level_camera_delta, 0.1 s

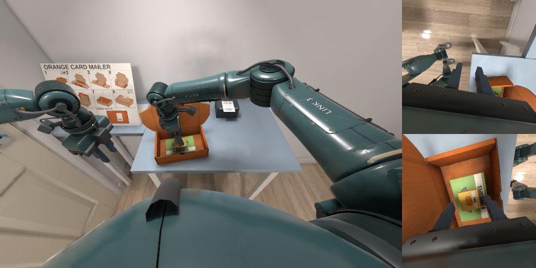R -88 433 369, 18 98 5, 20 2 -98, 64. L -301 372 240, 0 100 -1, 14 1 99, 30. Base. Head -11 49. Camera 517, 0 75 66, 100 0 0

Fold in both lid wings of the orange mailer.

R539466497496501505500 L516481536498491499500 B500500500 E499500
